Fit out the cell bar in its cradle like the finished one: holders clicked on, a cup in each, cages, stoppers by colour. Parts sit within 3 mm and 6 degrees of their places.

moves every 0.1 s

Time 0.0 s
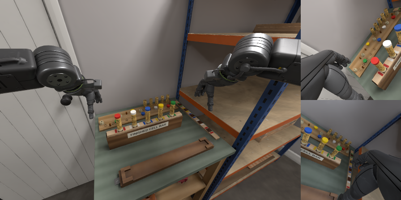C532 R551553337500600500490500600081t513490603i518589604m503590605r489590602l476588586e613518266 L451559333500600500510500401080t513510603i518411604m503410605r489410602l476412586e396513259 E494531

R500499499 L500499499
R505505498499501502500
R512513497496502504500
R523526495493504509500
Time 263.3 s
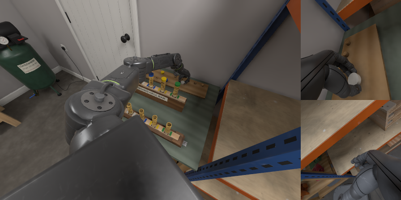C553 R594618195437548561574562528081t513490603i518589604m503590605r489590602l476588586e546566116 L559637395500600500400500492023t512481605i520446605m505445605r491466555l482467550e486572346 E553553

L499498500t501488498i499505499m500503499
L499489499500501500500i499506499m500504499l501499498
L497478498500502499500i499507498m500505498r500500498l501500498e490487506
L492462494499504499500r500500498
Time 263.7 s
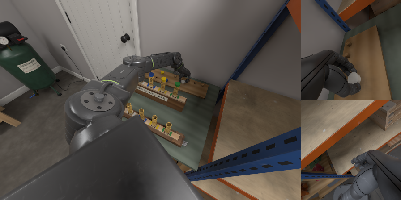C553 R594618195437548561574562528081t513490603i518589604m503590605r489590602l476588586e546566116 L559634395500600500400500493021t512479605i520446606m505445605r491466552l482467548e484571346 E553553

L486450490499505499500r500500498l500500498
L479443485499507500500
L473441481500507500500m500504499r500500498l500500498
L468443477500508500500
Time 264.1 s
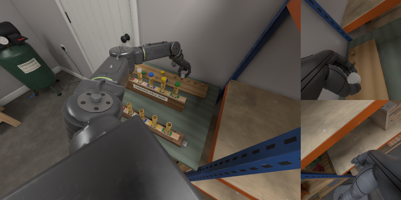C553 R594618195437548561574562528081t513490603i518589604m503590605r489590602l476588586e546566116 L554617391500600500400500500021t512479605i520446606m505445605r492466550l482467546e472562349 E553553

L465445474500507500500
L462448472499508500500r500499498l500499498
L460451471499508500500
L458454470499508500500
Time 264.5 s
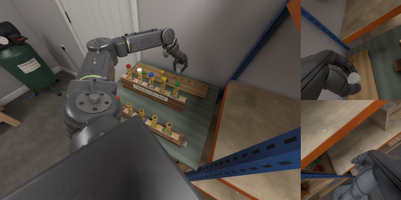C553 R594618195437548561574562528081t513490603i518589604m503590605r489590602l476588586e546566116 L542599382500600500400500509021t512479605i520446606m505445605r492466548l482466544e455555348 E553553

L456457468499508500500
L453462466499508500500
L451467464499508501500r500499499l500499500
L449477462499508501500
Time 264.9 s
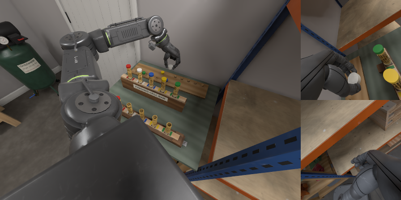C553 R594618195437548561574562528081t513490603i518589604m503590605r489590602l476588586e547566116 L526586371501600500402501518021t512479605i520446606m505445605r492465548l482466543e439548342 E553553

L447486461499508501500
L446497460499508500500e452483464
L445505459499508500500e452486458
L446511459499508500500
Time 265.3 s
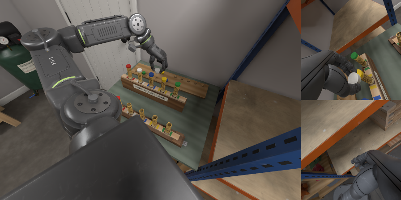C553 R594618195437548561574562528081t513490603i518589604m503590605r489590602l476588586e547566116 L509583358500600501404500526021t512479605i520446606m505445605r492465547l482465543e422542331 E553553

L446516460499508500500
L447520461499508500500
L448523462499508500500
L450526463499508500500
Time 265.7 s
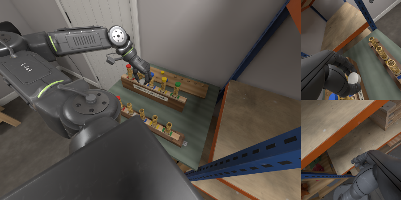C553 R594618195437548561574561528081t513490603i518589604m503590605r489590602l476588586e547566116 L491590344501600500406500535021t512479605i520446606m505445605r492465547l482465543e409538314 E553553

L453529465499507501500
L461531471499507501500
L470531478499506501500
L483528487
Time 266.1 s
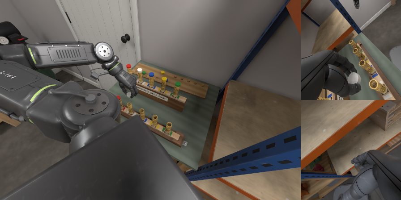C553 R594618195437548561574561528081t513490603i518589604m503590605r489590602l476588586e547566116 L477600334500600500409500542021t512479605i520446606m505445605r492465547l482465543e403536301 E553553

L492522494
L498513499
hold
hold
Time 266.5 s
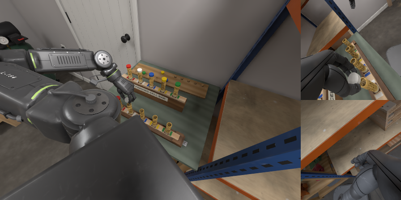C553 R594618195437548561574561528081t513490603i518589604m503590605r489590602l476588586e547566116 L474606332500600499410500544021t512479605i520446606m505445605r492465547l482465543e403537300 E553553

L500500500
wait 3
L501500501
L502500501
hold
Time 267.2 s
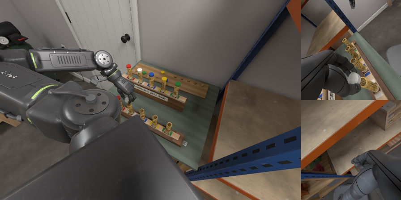C553 R594618195437548561574561528081t513490603i518589604m503590605r489590602l476588586e547566116 L475606332500600499410500544021t512479605i520446606m505445605r492465547l482465543e403537301 E553553

hold
hold
L500505498501500500500
L501511497
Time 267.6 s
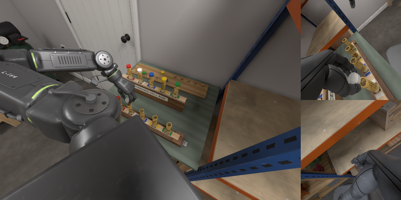C553 R594618195437548561574561528081t513490603i518589604m503590605r489590602l476588586e547566116 L475607332500600500410500544021t512479605i520446606m505445605r492465547l482465543e403537301 E553553

L501514497
L500513499
L500510500
L500508500
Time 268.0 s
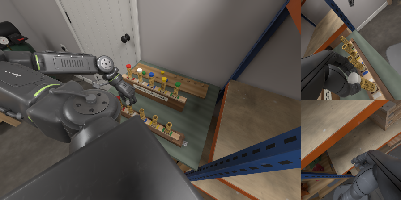C553 R594618195437548561574561528081t513490603i518589604m503590605r489590602l476588586e547566116 L475611332500600500410500544021t512479605i520446606m505445605r492465547l482465543e404537302 E553553

L500506500
L500504500
L500502500
hold
hold
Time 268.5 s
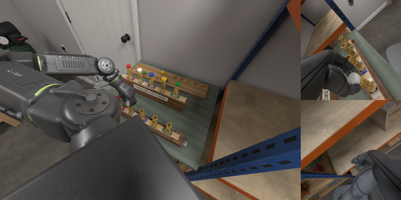C553 R594618195437548561574561528081t513490603i518589604m503590605r489590602l476588586e547566116 L475613332500600500410500544021t512479605i520446606m505445605r492465547l482465543e404538303 E553553

hold
L500501500
Lt500492498i499504499m500503499r500499500
Lt500497500i500501500m500501500r500499500
L500501500t500501500i500499500m500499500r500501500
Lt500501500i500499500r500501500
Lt500502500i500498500m500498500
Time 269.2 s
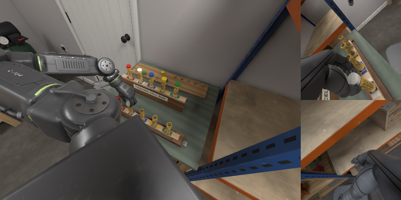C553 R594618195437548561574561528081t513490603i518589604m503590605r489590602l476588586e547566116 L475613332500600500410500544024t512481605i520445606m505444605r492465547l482465543e404538303 E553553

Lt500502500i500497500m500497500
Lt501505500i500493500m500494500r500500501l500500501
Lt501503500r500502502l500501503
Lt501501500m500497500r500501505
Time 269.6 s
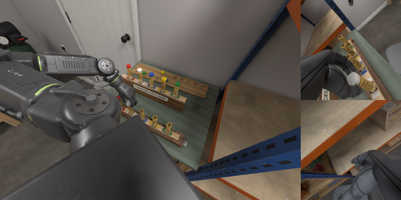C553 R594618195437548561574561528081t513490603i518589604m503590605r489590602l476588586e547566116 L475613332500600500410500544033t513485605i520439606m505438605r492466549l481466545e404538303 E553553

Ll501502504
Lt500499500r500500503l501501503
L500497500r500500502l501501503
L501493500t500498500i499502500r500500503l500500503
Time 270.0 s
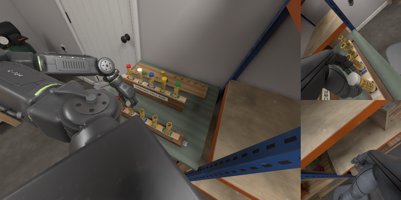C553 R594618195437548561574561528081t513490603i518589604m503590605r489590602l476588586e547566116 L475612332500600500410500544033t513484605i520438606m505438605r492466553l482467549e404538303 E553553

L501487500m500501500r500500502l500500502
L501485500r500500502
L501488500
Lm500501500
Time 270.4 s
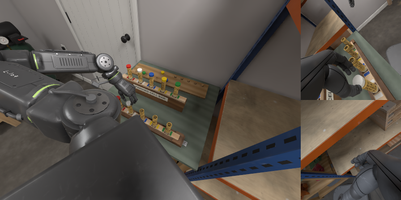C553 R594618195437548561574561528081t513490603i518589604m503590605r489590602l476588586e547566116 L475608332500600500410500544030t513482605i519440606m505439605r492466555l482467550e403537301 E553553

hold
Lt500497500i500505500m500503500
Lt500494500i500507500m500505500
Li500507499m500505500
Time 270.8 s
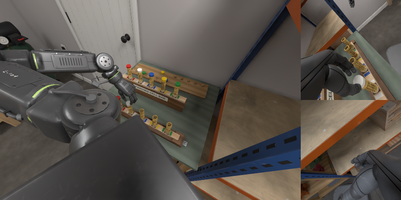C553 R594618195437548561574561528081t513490603i518589604m503590605r489590602l476588586e547566116 L475608332500600500410500544022t513479605i519445606m505443605r492466555l482467550e403537301 E553553

Lt500494500i500508499m500505500
Lt500495500i500507500m500505500
Lt500495500m500505500
Lt500495500i500505500m500505500
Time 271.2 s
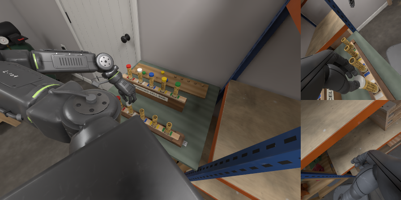C553 R594618195437548561574561528081t513490603i518589604m503590605r489590602l476588586e547566116 L475608332500600500410500544010t513473605i520452606m505449605r492466555l482467550e403537301 E553553

Lt500494500i500507500m500505500
Lt499494500m500505500
Lt499494500m500505500
Lt500494500m500505500
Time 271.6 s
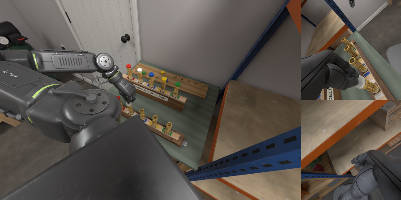C553 R594618195437548561574561528081t513490603i518589604m503590605r489590602l476588586e547566116 L475608332500600500410500544000t512466605i520458606m505454606r492466555l482467550e403537301 E553553

L500503500t500496499i500502499m500502499e499505499
L500506500t501491497i499504498m500504498r500500499l500500499e499505500
L500509500r500500498l500500498
L500510500t501495498i499503499m500502499r500500497
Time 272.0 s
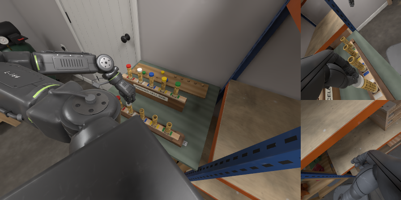C553 R594618195437548561574561528081t513490603i518589604m503590605r489590602l476588586e547566116 L475610332500600500410500544000t512463604i520458605m506456605r492466554l482467549e403538302 E553553

L499512500l501500498
L499515501t501492497i499505499m499504499r500500498l501500498
L499515501502500503500t501490496r500500498
L500512502503500506500m499504498r500500498l500500498
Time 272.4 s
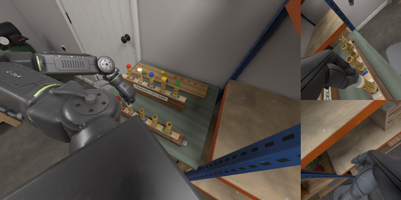C553 R594619195437548561574561528081t513490603i518589604m503590605r489590602l476588586e547566117 L475611332498600502410498543000t512463604i520460605m505458605r492466551l483467547e404538303 E553553

L500512503500500505500r500500498l500500498
L499512504496500502500t502491497r500500498
L498511504496500497500
L498511503499500495500r500499498l500499498
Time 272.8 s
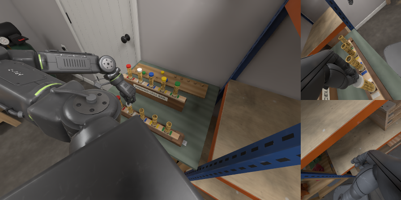C553 R594619195437548561574561528081t513490603i518589604m503590605r489590602l476588586e547566117 L475611333497600499410498543000t512462604i520460605m505457604r492467549l482467545e404537305 E553553

L498511502501500495500
hold
hold
Lr499499499l500499499
hold
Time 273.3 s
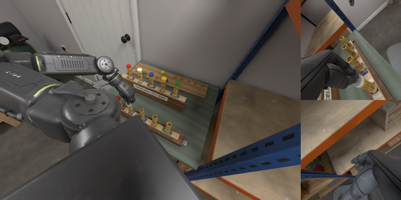C553 R594619195437548561574561528081t513490603i518589604m503590605r489590602l476588586e547566117 L475611333500600501410500543000t512462604i520459605m505457604r491465547l482465543e403538303 E553553

hold
L500505502
L501498502
L501493502
L501487501r500499500
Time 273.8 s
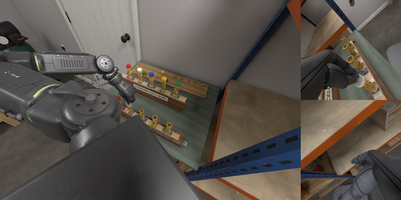C553 R594618195437548561574561528081t513490603i518589604m503590605r489590602l476588586e547566116 L475610332500600500410500543000t512462604i520459605m505457604r491465547l482465543e403537301 E553553

L502480501t501499499i500498500m501498500r500500501l500500501
L506474505500498500500t501512501i500487501m501487501r500501505l501501505
L515470518500496500500t500521501i500480500m501481501l500501504
L525467532500493500500t500521501i501481500m500482501l501502506
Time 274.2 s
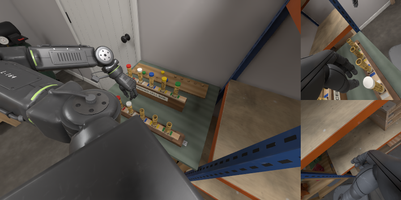C553 R594618195437548561574561528081t513490603i518589604m503590605r489590602l476588586e547566116 L478601336500600501409500541018t513475605i520445606m506443605r491466552l482466547e404536302 E553553

L534468543500492500500i499487499
L539470549500491500500r500500502
L542474551500491500500i499498500l500500501
L542477552500491499500r500500502
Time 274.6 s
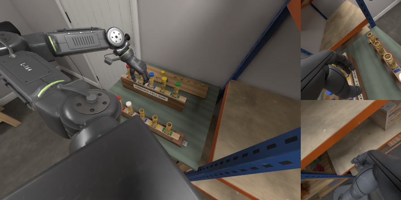C553 R594618195437548561574561528081t513490603i518589604m503590605r489590602l476588586e547566116 L491591351500600500405500531036t512485605i520436605m505436606r491466554l482467550e410538315 E553553

L543481552500490499500r500500502
L543485553501490499500
L543493554501490500500
L543502554501491500500
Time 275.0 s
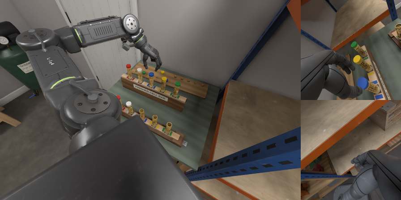C553 R594618195437548561574561528081t513490603i518589604m503590605r489590602l476588586e547566116 L505586370500600499402500521036t512485605i520436606m505436606r491466555l482467550e423542331 E553553

L541515552501491500500
L539527549501490500500
L536538545501490500500
L534545542501490500500
